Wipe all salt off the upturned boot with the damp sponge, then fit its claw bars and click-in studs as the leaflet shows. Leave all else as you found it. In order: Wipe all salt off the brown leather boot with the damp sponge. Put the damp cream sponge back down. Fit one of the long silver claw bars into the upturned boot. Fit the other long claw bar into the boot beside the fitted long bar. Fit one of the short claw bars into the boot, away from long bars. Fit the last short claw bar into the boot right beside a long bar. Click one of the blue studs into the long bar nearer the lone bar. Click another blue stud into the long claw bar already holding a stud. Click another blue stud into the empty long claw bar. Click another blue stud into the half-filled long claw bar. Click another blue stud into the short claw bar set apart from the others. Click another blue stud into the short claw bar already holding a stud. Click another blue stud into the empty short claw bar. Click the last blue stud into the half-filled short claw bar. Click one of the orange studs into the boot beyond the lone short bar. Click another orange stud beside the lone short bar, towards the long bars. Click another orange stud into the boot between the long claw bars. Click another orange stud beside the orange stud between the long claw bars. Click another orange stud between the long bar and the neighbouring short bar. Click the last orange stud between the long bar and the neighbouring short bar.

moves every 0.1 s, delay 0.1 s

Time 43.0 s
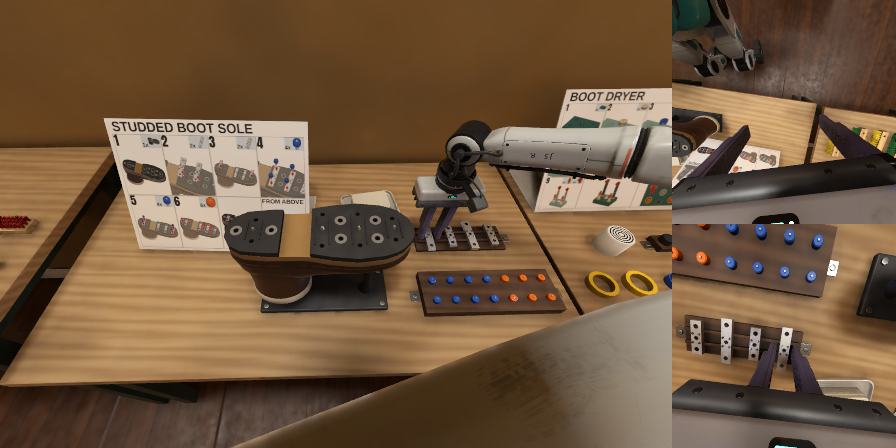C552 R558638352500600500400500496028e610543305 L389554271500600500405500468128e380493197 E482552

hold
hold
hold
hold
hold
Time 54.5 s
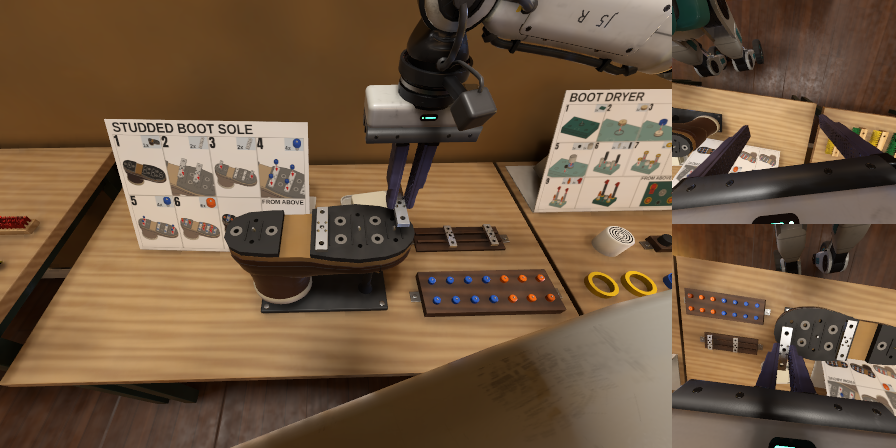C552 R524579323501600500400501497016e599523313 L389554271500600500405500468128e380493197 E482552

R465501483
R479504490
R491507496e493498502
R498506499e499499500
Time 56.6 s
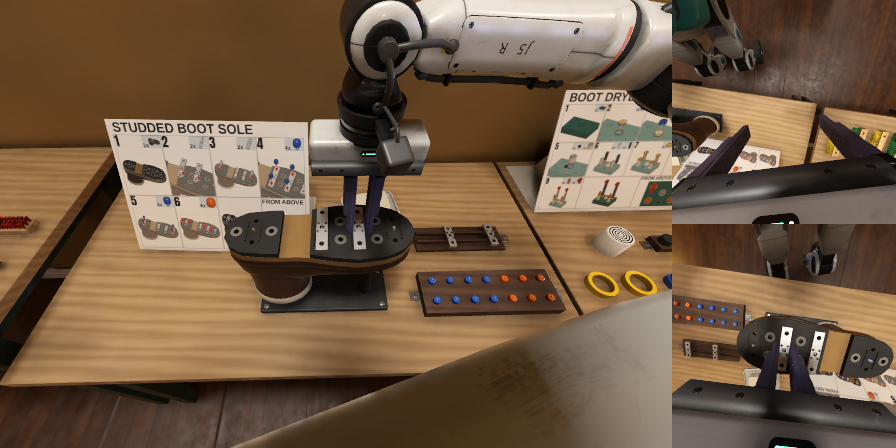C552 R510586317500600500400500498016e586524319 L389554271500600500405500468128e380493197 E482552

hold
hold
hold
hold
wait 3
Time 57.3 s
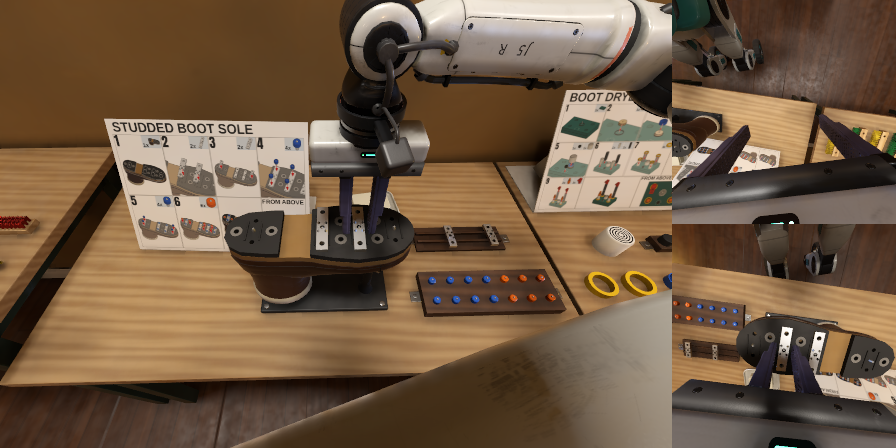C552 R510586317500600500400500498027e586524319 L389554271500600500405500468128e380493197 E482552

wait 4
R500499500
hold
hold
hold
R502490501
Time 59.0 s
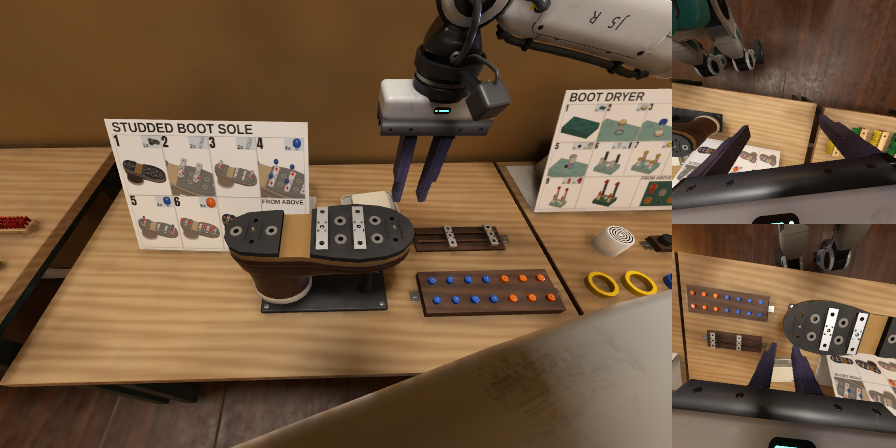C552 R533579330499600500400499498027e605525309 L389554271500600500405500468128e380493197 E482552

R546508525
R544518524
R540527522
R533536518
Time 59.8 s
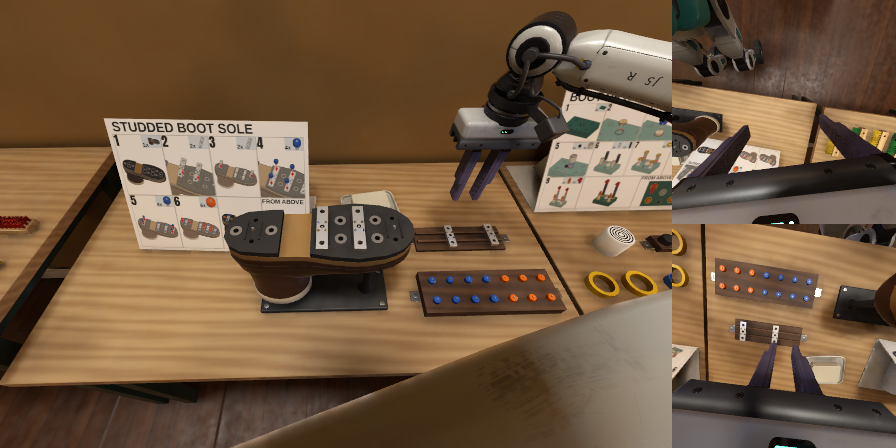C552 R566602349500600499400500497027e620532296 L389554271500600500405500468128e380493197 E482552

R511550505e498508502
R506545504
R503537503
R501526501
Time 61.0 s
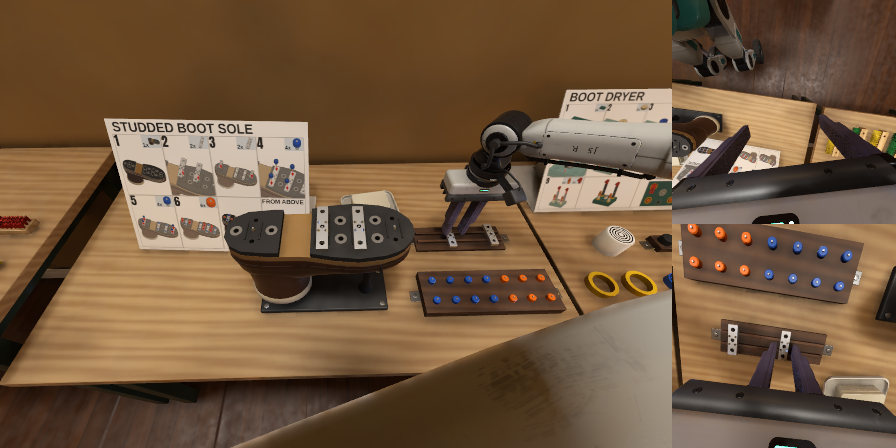C552 R572634351500600500400500496027e618539298 L389554271500600500405500468128e380493197 E482552

R499510500
R499505499
R500501500
hold
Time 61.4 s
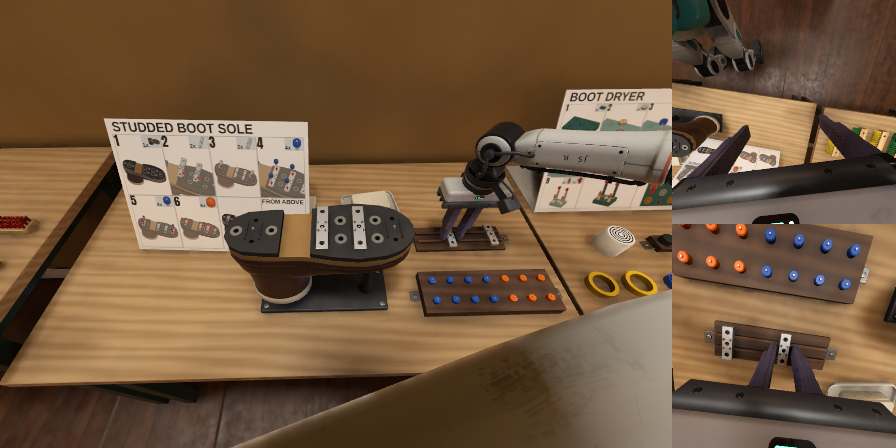C552 R572638351500600500400500496027e617541299 L389554271500600500405500468128e380493197 E482552

R500500500500500500472
R500500500
hold
hold
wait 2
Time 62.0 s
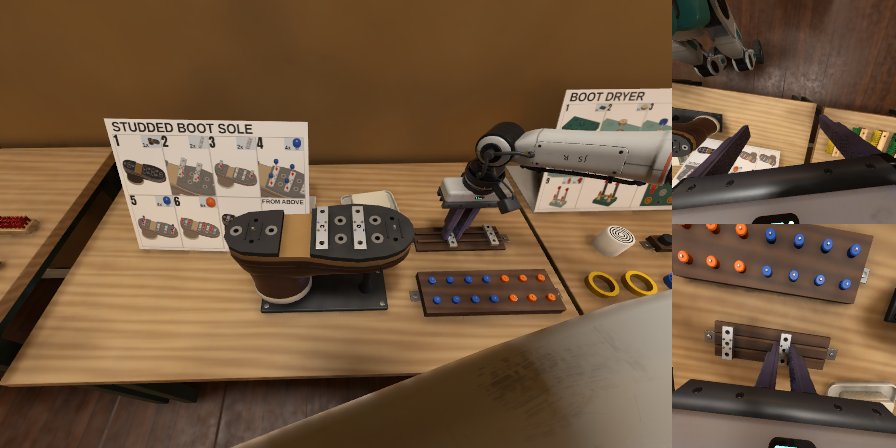C552 R572638351500600500400500496017e617541299 L389554271500600500405500468128e380493197 E482552

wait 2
R500486500
R499470500
R496458499
R492451497
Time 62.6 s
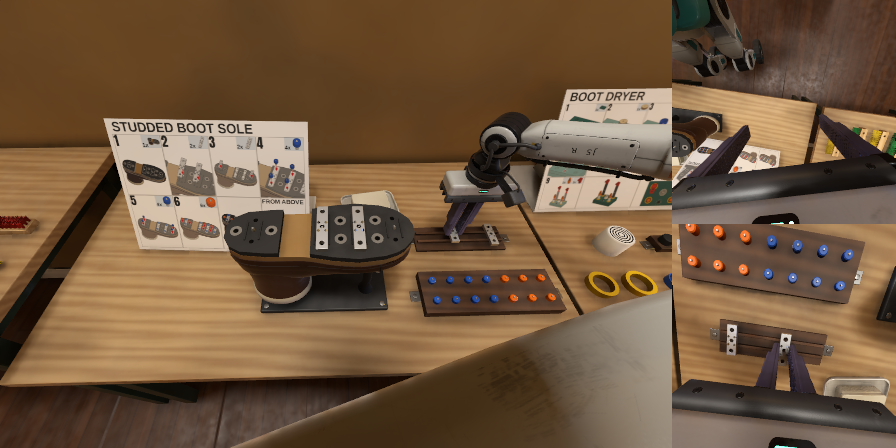C552 R572632351500600500400500496016e618539298 L389554271500600500405500468128e380493197 E482552

R488448495
R485449494499501500500
R484450495
R482450494e494485507 Le500499500
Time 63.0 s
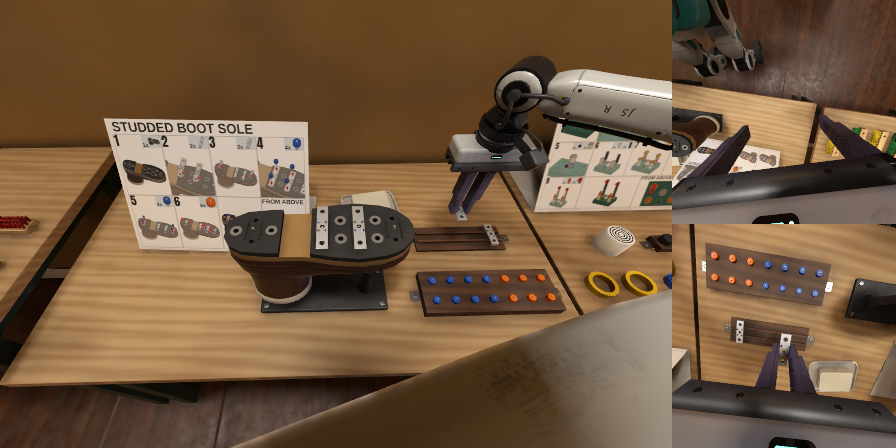C552 R567609350500600500400500497016e620534296 L389554271500600500405500468128e380493197 E482552

R478452492
R472456491
R464465489
R458473486
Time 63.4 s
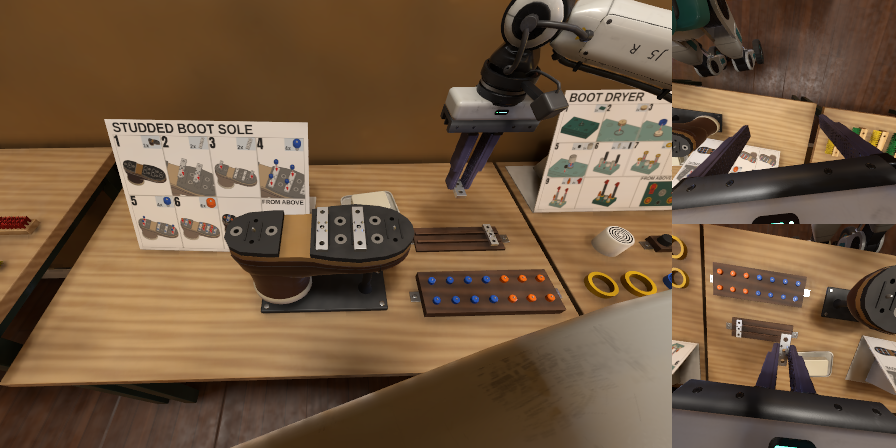C552 R557588346500600500400500497016e616528300 L389554271500600500405500468128e380493197 E482552

R453482484500500500500
R450490483e471490521
R449497483
R449499483
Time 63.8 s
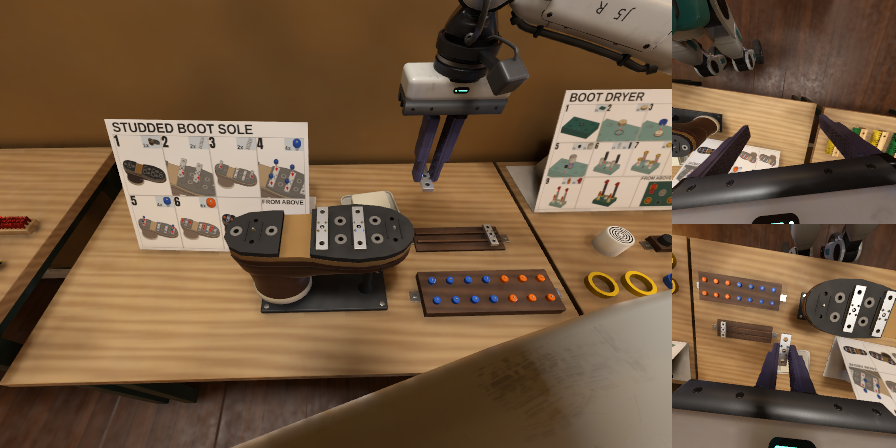C552 R536579339501600500400501497016e604524310 L389554271500600500405500468128e380493197 E482552

R449500483
R449501483
R449500483
R448500483
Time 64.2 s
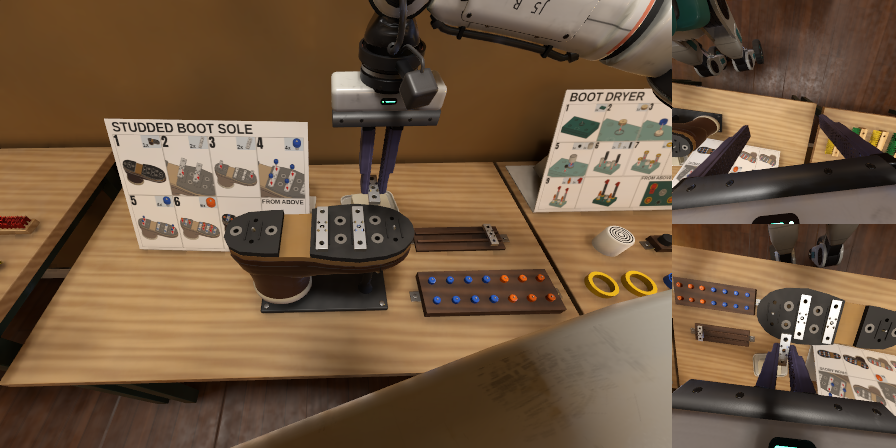C552 R514579331501600500400501497016e587522318 L389554271500600500405500468128e380493197 E482552

R448500483e452494509
R449500483e453493505
R449500483
R450500484
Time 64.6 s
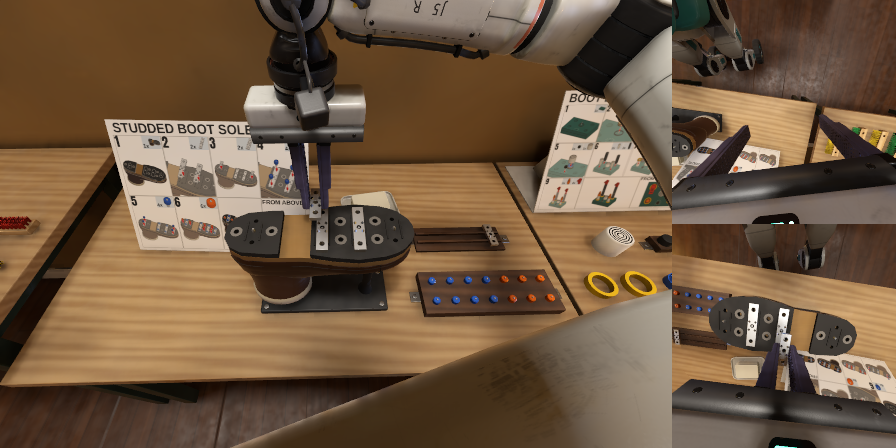C552 R491579323501600500400501497016e565520322 L389554271500600500405500468128e380493197 E482552

R456500486
R465501488
R479505493
R491508497
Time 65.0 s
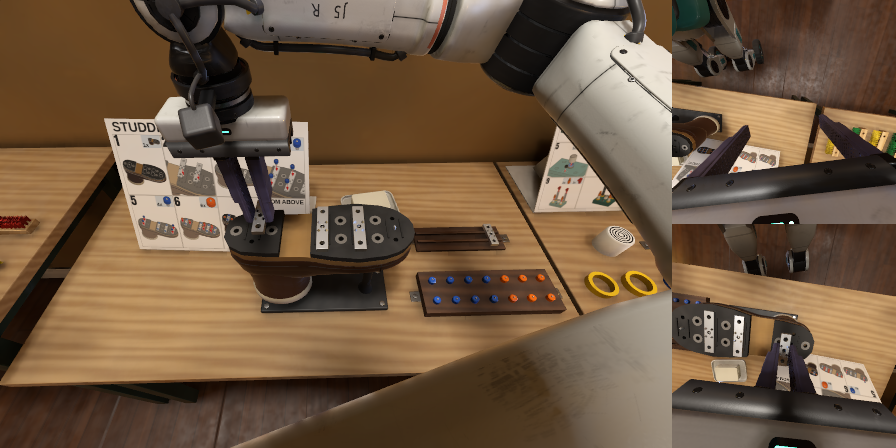C552 R471579317501600500400501497016e546519321 L389554271500600500405500468128e380493197 E482552

hold
R500501500
hold
hold
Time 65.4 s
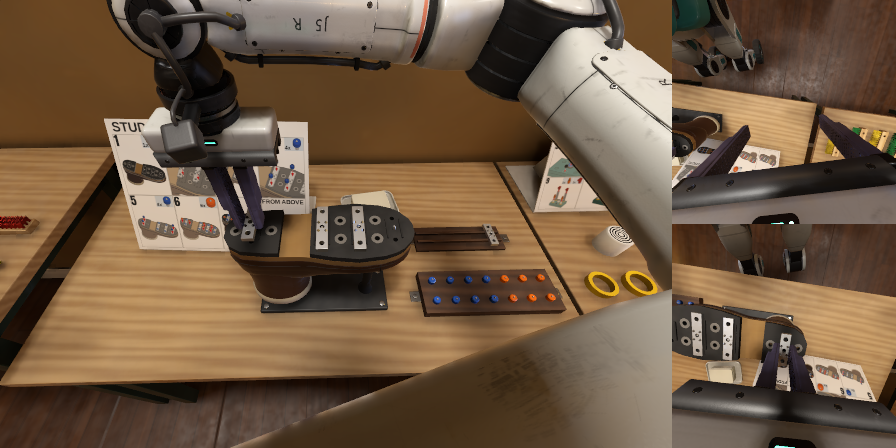C552 R469581316500600500400500497016e544520320 L389554271500600500405500468128e380493197 E482552

R500505501
R499510501
R499510501
R500508500
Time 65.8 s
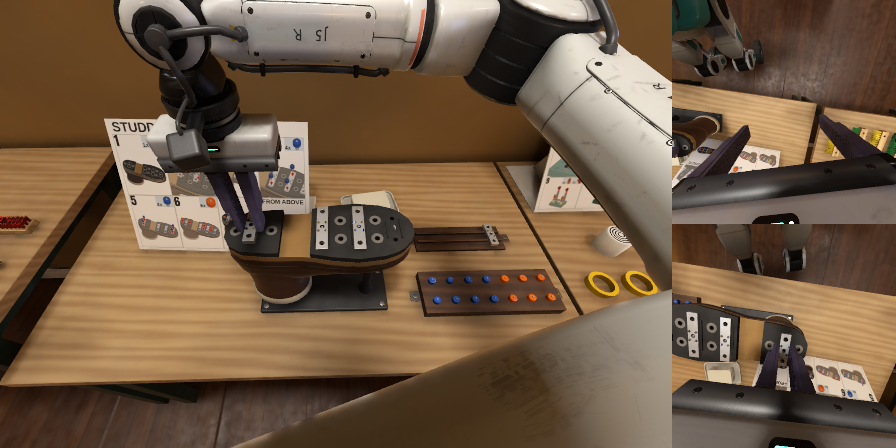C552 R469584316500600500400500497016e544521321 L389554271500600500405500468128e380493197 E482552

hold
hold
hold
hold
R500500500500501500511
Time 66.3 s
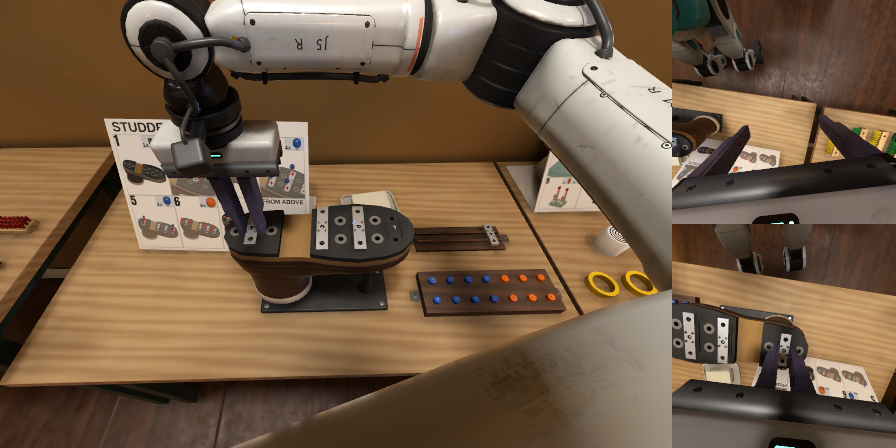C552 R469585316500600500400500497016e544522321 L389554271500600500405500468128e380493197 E482552

hold
hold
hold
hold
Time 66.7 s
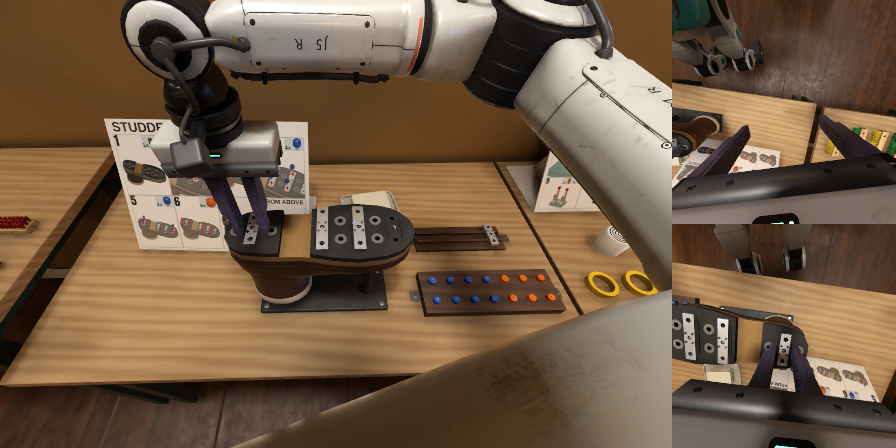C552 R469585316500600500400500498027e544522321 L389554271500600500405500468128e380493197 E482552

hold
R502490501
R506482502
R517485505
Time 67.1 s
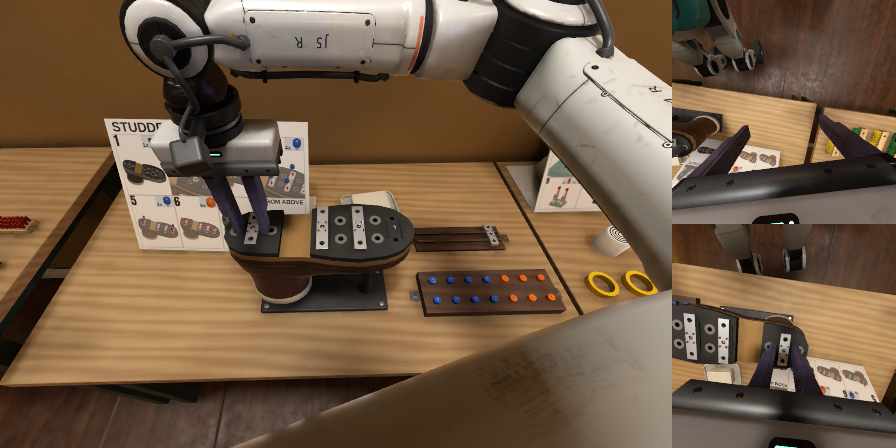C552 R469585316500600500400500498027e544521321 L389554271500600500405500468128e380493197 E482552

R530493508
R542498511
R548499513
R550500514
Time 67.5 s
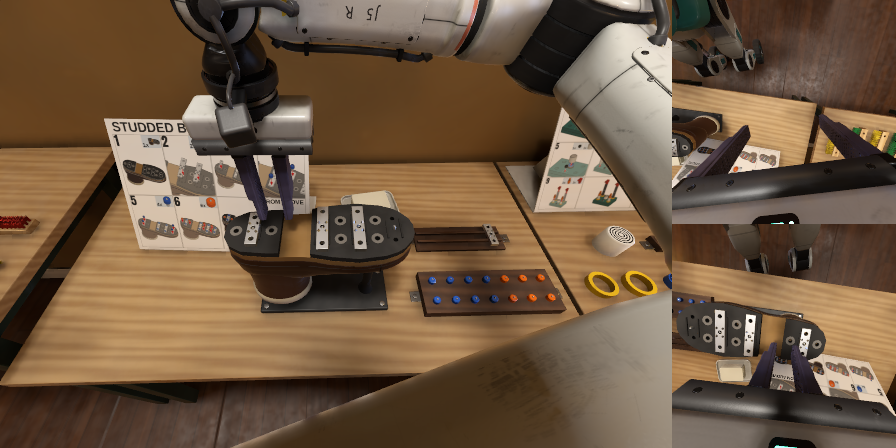C552 R481579320500600500400500498027e557520322 L389554271500600500405500468128e380493197 E482552

R550500514e550500495
R551500514
R551500514500499499500
R550501514
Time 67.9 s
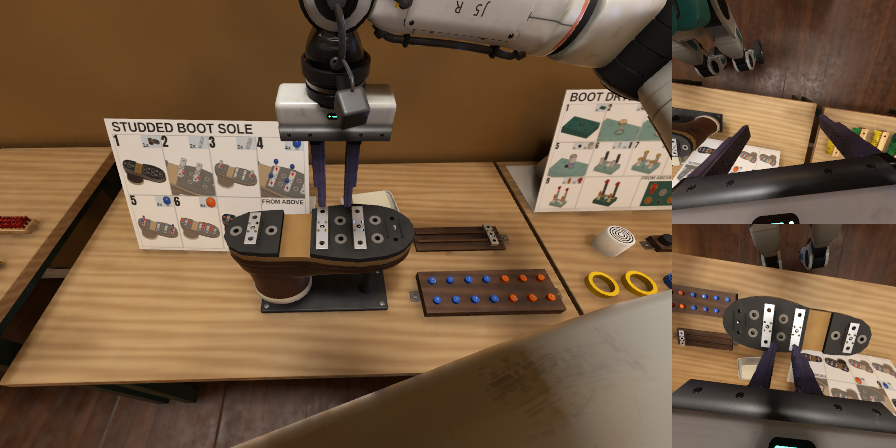C552 R504579326499600500400499498027e579521320 L389554271500600500405500468128e380493197 E482552

R550500514
R551500513
R551500514
R550501514
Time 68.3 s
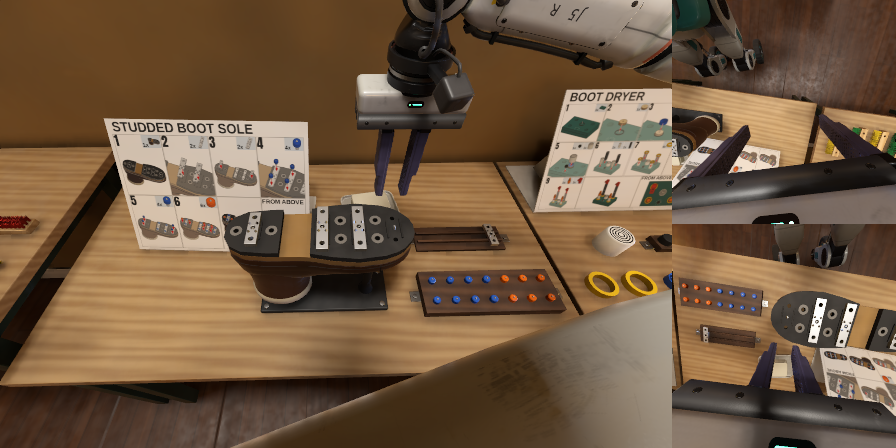C552 R527579333499600500400499497027e599524313 L389554271500600500405500468128e380493197 E482552

R550504514
R550508514e530504475
R549512514e527504475
R547516513
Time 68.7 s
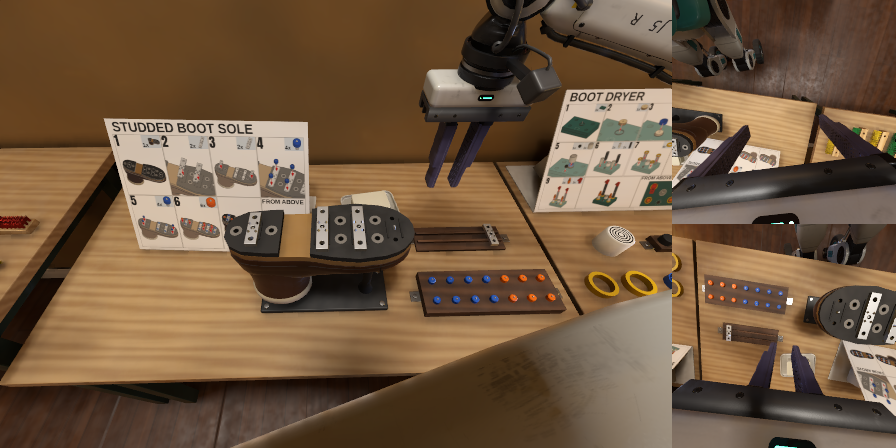C552 R549581339500600500400500497027e614526302 L389554271500600500405500468128e380493197 E482552

R545522512
R543526512
R541530512
R540532511
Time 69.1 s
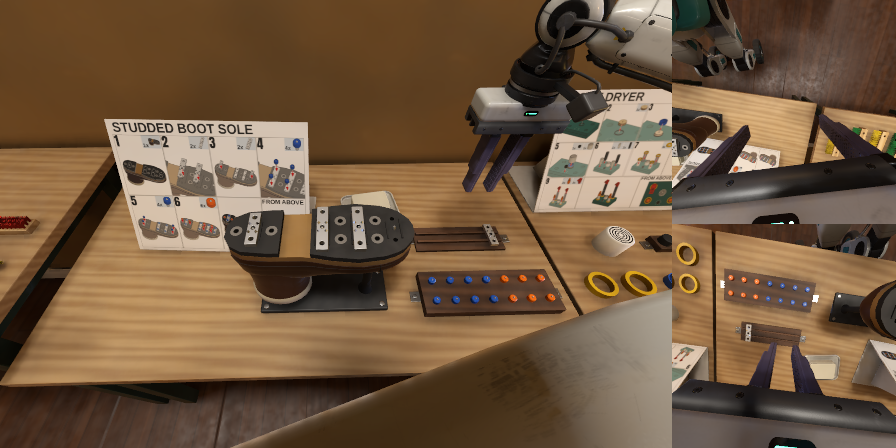C552 R567589344500600500400500497027e623530292 L389554271500600500405500468128e380493197 E482552

R539533511
R537535510
R534537510
R529541508
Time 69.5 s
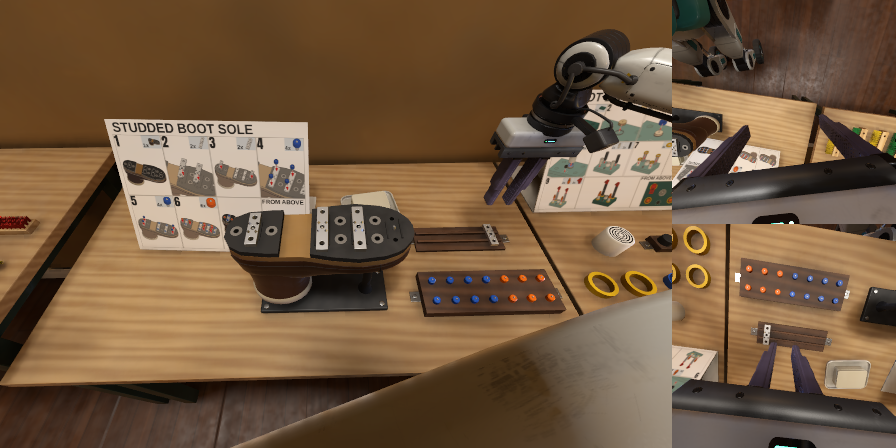C552 R587606350500600500400500497027e627533287 L389554271500600500405500468128e380493197 E482552

R522544506500499500500
R513541504
R506534502
R502523501
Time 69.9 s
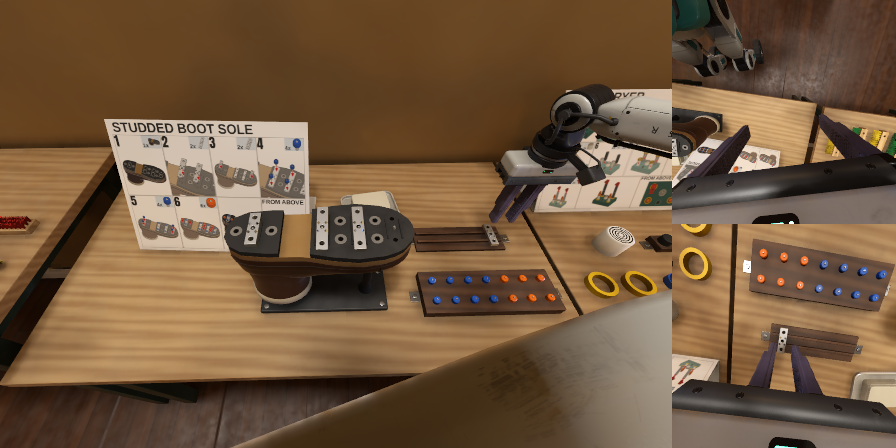C552 R597625353500600499400500496027e626536287 L389554271500600500405500468128e380493197 E482552

R500514500
R500506500
R500501500
hold
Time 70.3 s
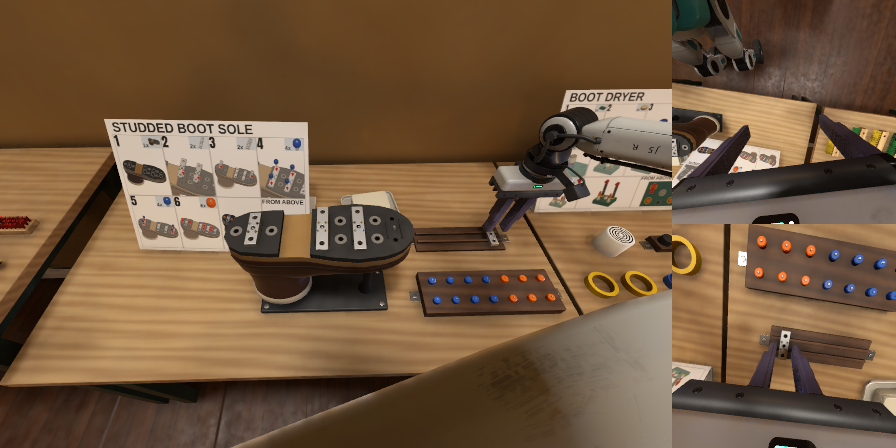C552 R597632353500600500400500496027e626538289 L389554271500600500405500468128e380493197 E482552

hold
R500508500e498498504
R500517500
R500515501
R501511500
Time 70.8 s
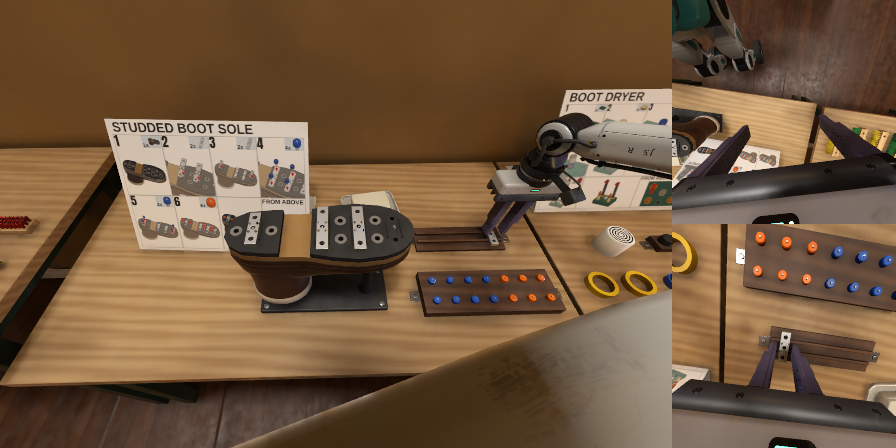C552 R597634353500600500400500496027e625537290 L389554271500600500405500468128e380493197 E482552

hold
hold
hold
R500500500500501500472
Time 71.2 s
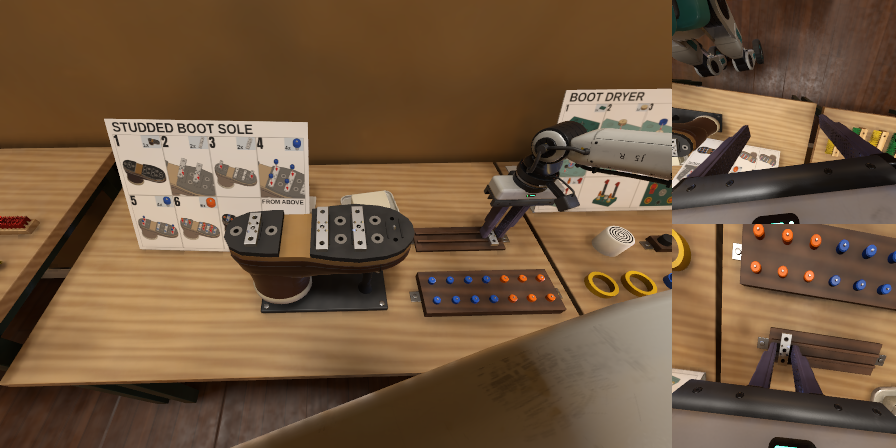C552 R598638353500600500400500496027e624538291 L389554271500600500405500468128e380493197 E482552

hold
hold
hold
hold
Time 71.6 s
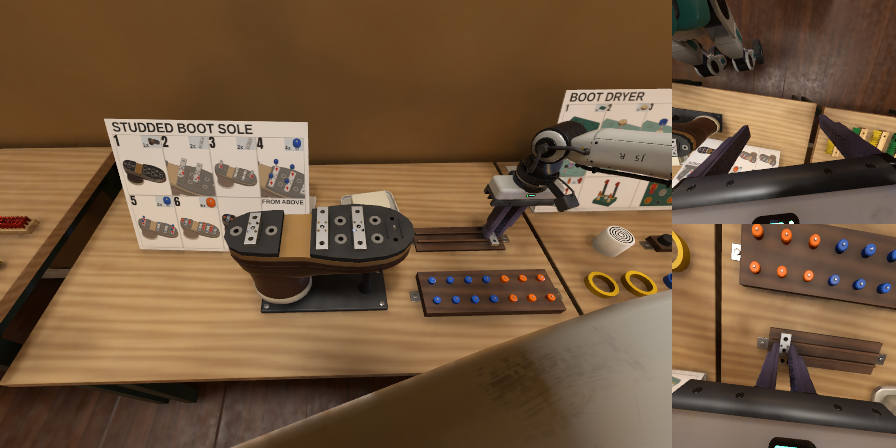C552 R598638353500600500400500497016e624538291 L389554271500600500405500468128e380493197 E482552

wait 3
R500486500
R498472499
R491461495
R483456492
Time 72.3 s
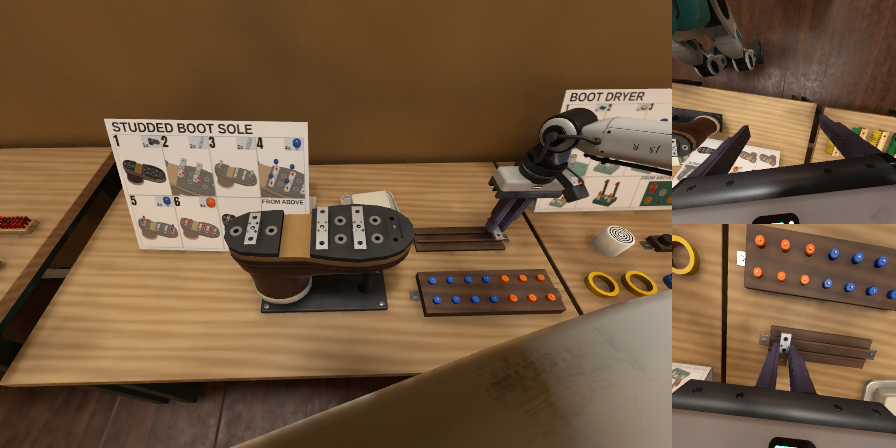C552 R597630353500600500400500497016e625537289 L389554271500600500405500468128e380493197 E482552

R475457488
R469460485
R467461484
R467462484
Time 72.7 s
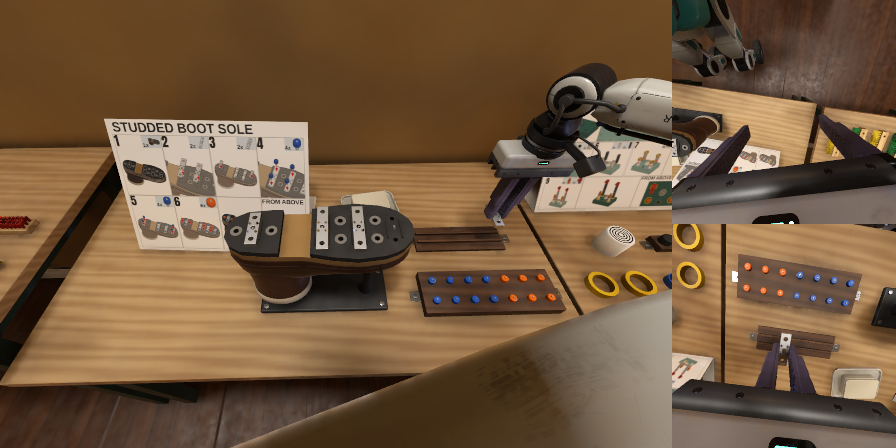C552 R585611347500600500400500497016e628533285 L389554271500600500405500468128e380493197 E482552

R467463484
R466463484
R466463485
R464464484
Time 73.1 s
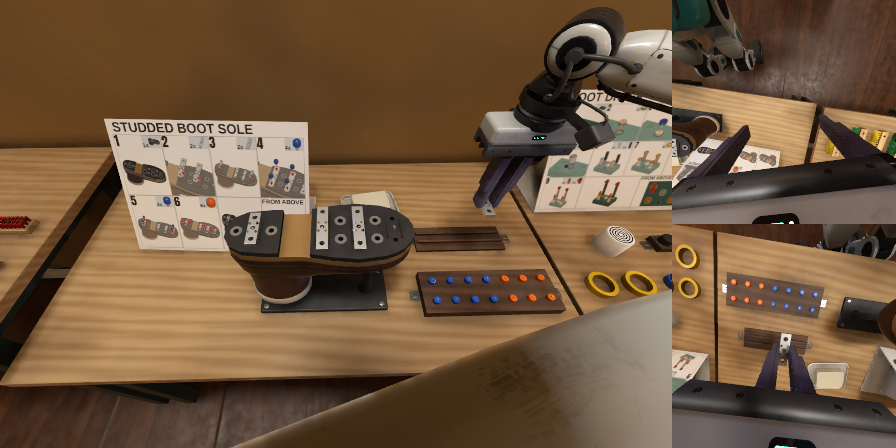C552 R570594340500600500400500497016e626531288 L389554271500600500405500468128e380493197 E482552

R461469482e485489519
R459476480e484488520
R456483479
R454489478
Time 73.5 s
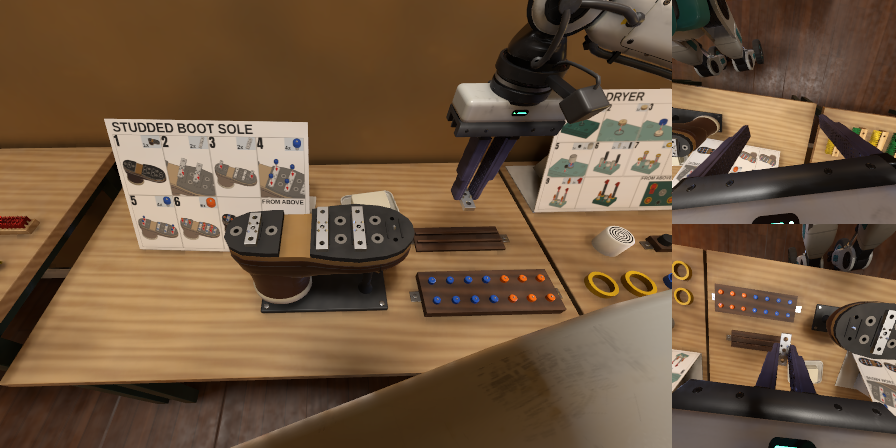C552 R553581331500600500400500497016e620527296 L389554271500600500405500468128e380493197 E482552

R452494478
R453498477
R459500480
R467502484e475494516
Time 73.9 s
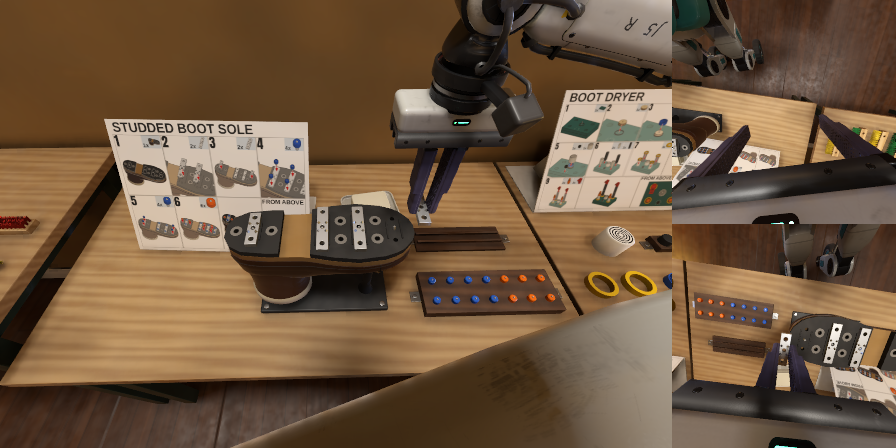C552 R534579322501600500400501497016e607524308 L389554271500600500405500468128e380493197 E482552

R480505491
R492507497
R498505499
hold
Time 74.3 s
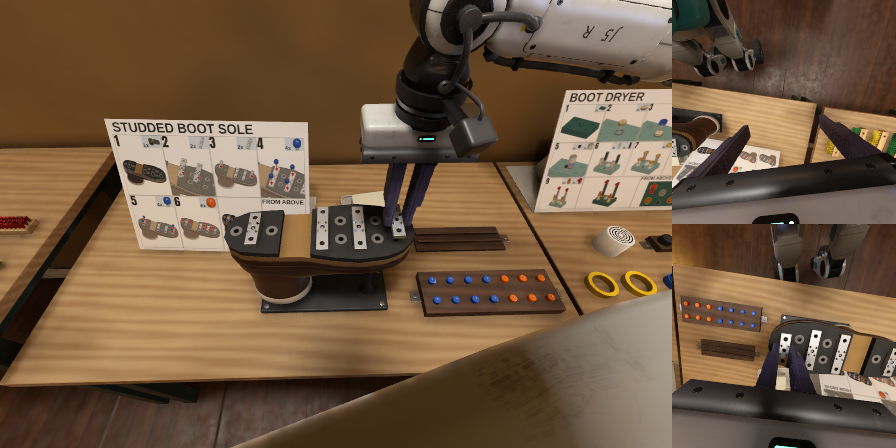C552 R525581317500600500400500497016e599523313 L389554271500600500405500468128e380493197 E482552

R500500500
hold
R500501500
R500505501
R500509501501501500500
R500510501
